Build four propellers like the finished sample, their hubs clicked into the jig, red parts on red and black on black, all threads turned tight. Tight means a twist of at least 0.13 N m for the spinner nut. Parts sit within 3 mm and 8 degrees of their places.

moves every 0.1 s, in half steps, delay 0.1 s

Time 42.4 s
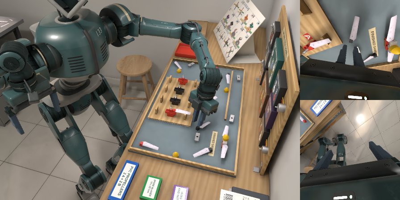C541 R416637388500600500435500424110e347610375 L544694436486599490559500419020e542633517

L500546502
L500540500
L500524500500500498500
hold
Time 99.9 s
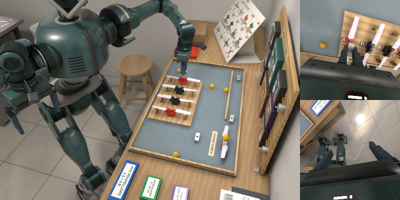C541 R416637388500600500435500424110e348610375 L538685514502600500468500405015e512624586

hold
hold
hold
L500504502
L500508502
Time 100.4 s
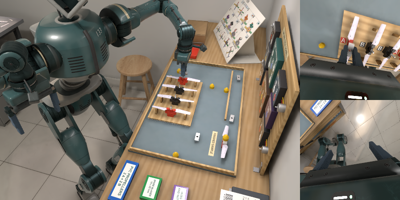C541 R416637388500600500435500424110e348610375 L538686514502600499469500405015e513624586

L500512500
L500514500
L500516500
L500518500
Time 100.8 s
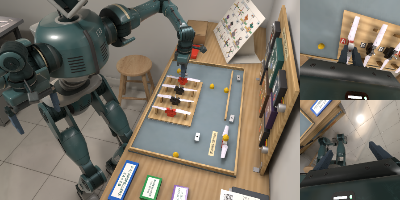C541 R416637388500600500435500424110e347610375 L538689514502600499469500405015e513624586

L500520500
L500518500
L500512500
hold
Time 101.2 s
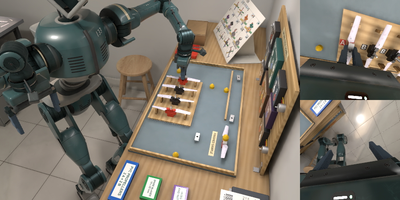C541 R416637388500600500435500424110e347610375 L538692514502600499469500405015e513624585

hold
L500502500500500500510
L500502500500500500509
hold
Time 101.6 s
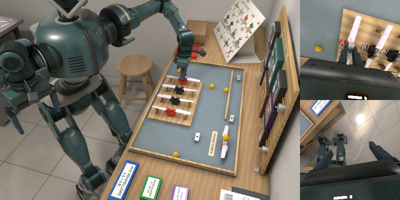C541 R416637388500600500435500424110e347610375 L538693514502600499469500405018e513624585

hold
L500490500
L500472500
L516460503500508500500
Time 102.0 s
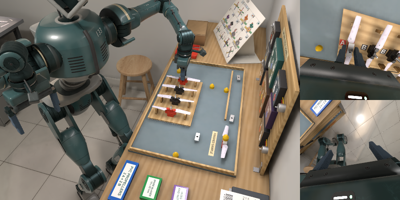C541 R416637388500600500435500424110e347610375 L538693514502600499469500405024e513624585

L547460506500520500500
L583470512500540502500
L610482516500562502500
L626494516500578502500
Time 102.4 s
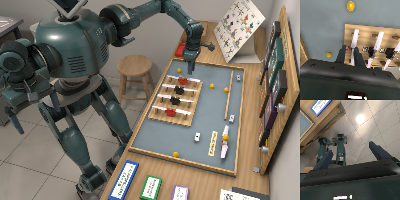C541 R416637388500600500435500424110e347610375 L550685516501600499450500413024e514624584

L630502518500584500500
L630506518500584500500
L630508520500584500500
L630512518500582498500
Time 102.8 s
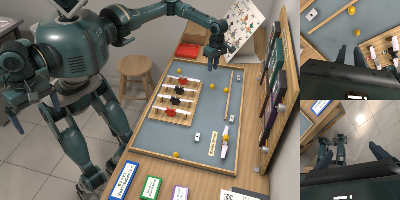C541 R416637388500600500435500424110e347610375 L577685520499600499410499456024e523625576

L628514518500582498500e554502424
L618520517500574498500e554502414
L605524514500560496500e543506412
L579530512500542496500
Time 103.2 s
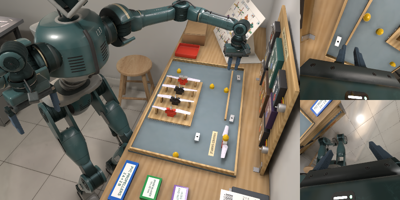C541 R416638388500600500435500424110e347610375 L602688523498600499400498509024e534625560

L547530508502522498500
L522526504
hold
L502504500500500498500
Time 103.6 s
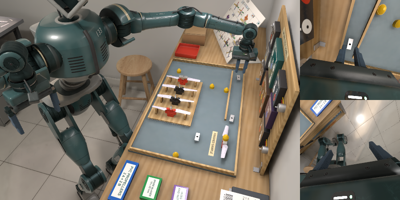C541 R416637388500600500435500424110e347610375 L611693525499600500403499523024e540628547

hold
hold
L500520500
L500540500500500498500
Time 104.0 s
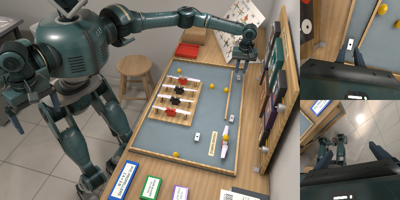C541 R416637388500600500435500424110e347610375 L611694525500600500403500523024e539628547

L498548500
L500540500
L500524500
hold
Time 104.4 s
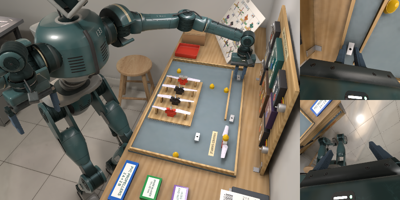C541 R416637388500600500435500424110e348610375 L611703525500600500403500523024e539632546

hold
hold
L500500500500498498476
hold
L500500500500500500500
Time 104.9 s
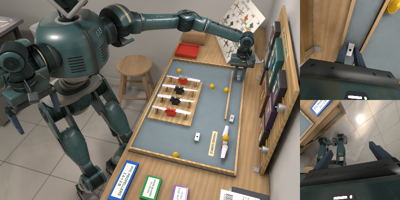C541 R416637388500600500435500424110e347610375 L610703525501600500403501522019e539632547

hold
L500500500
hold
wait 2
L498482500
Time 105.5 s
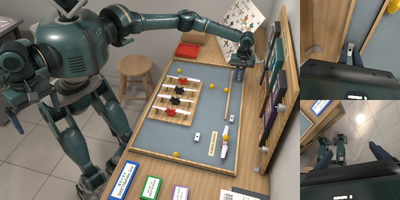C541 R416637388500600500435500424110e347610375 L610703525501600500403501523015e539632547

L492462497500496500500
L465442487500480500500
L432436475500462502500
L405442467500446502500
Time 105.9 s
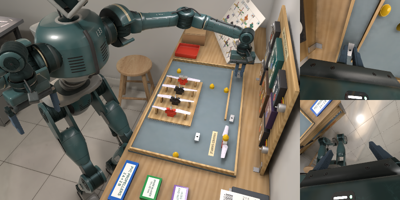C541 R416637388500600500435500424110e347610375 L608696524501600500401501517015e538629552

L389456460500436502500
L380470455500432502500
L378476455500430502500
L378482455500430502500
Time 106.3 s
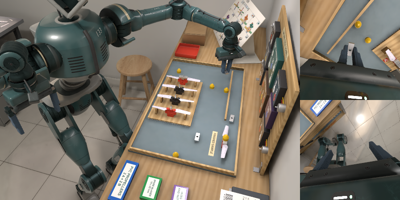C541 R416637388500600500435500424110e348610375 L586686516502600500403502475015e530626567

L378484455500430502500
L376486453500432504500
L376486455498432504500
L380490455498432502500
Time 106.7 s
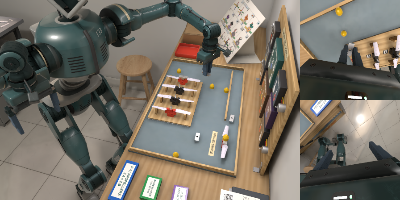C541 R416637388500600500435500424110e348610375 L561682506501600500427501432015e525625573

L384494457500434502500
L399504462500450502500
L419514470500470502500
L452524482500486502500e511498487
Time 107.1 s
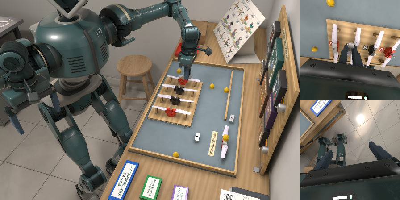C541 R416637388500600500435500424110e348610375 L538681498501600500463500407015e526625573

L481528491
L496518496
L498508500
hold
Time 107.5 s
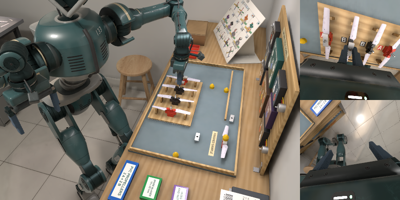C541 R416638388500600500435500424110e347610375 L531686495500600500469500405015e528625571

hold
L500504500
L500508500
L500512500
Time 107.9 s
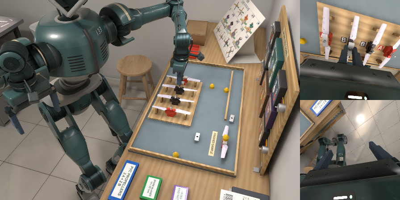C541 R416637388500600500435500424110e347610375 L531686495500600500469500405015e528625571

L500512500
L500516500
L500520500
L500520500
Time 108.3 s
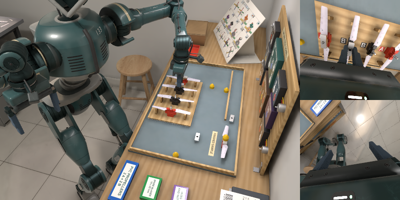C541 R416637388500600500435500424110e347610375 L531689495500600500469500405015e528625570

L500518500
hold
L500504500
hold
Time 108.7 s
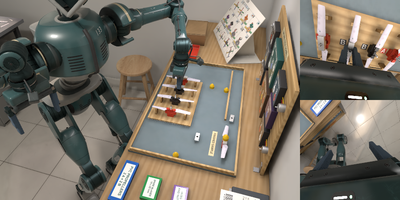C541 R416637388500600500435500424110e347610375 L531692495500600500469500405015e528626570

hold
L500502500500500502510
hold
hold
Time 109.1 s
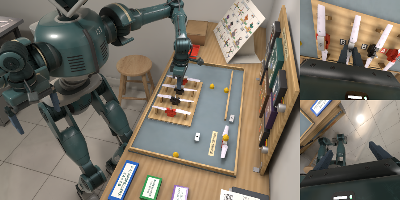C541 R416637388500600500435500424110e347610375 L531692495500600500469500405021e528626570

hold
L500490500
L500474500
L503464482500508500500
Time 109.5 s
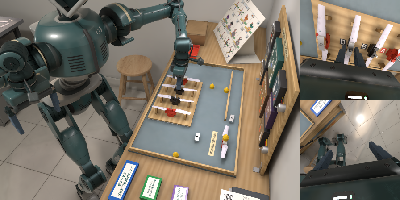C541 R416637388500600500435500424110e347610375 L531691495499600500469500405025e528626570

L508462453500522500500
L516472419500544500503
L520484392500566500500
L521496378500580500500e552506374
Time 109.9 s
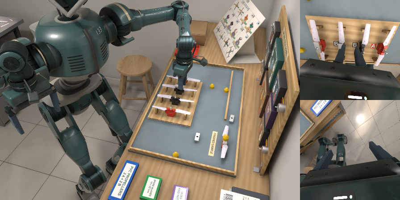C541 R416637388500600500435500424110e347610375 L533685483499600500448500414028e533626562

L520504374500586500500
L522508374500588500500
L522512374498586500500
L522514374498586500500
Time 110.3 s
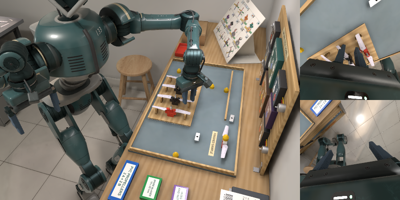C541 R416637388500600500435500424110e347610375 L537685460499600501412500453028e542628535

L523518376498586500500
L521522386498578500500
L519528404498560498500e483504405
L513532433498538498500
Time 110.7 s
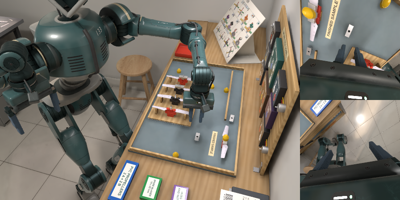C541 R416637388500600500435500424110e347610375 L542689432499600501401499517028e542631510

L509532461498518498500
L505524486
L504512498
L502504500500500500500
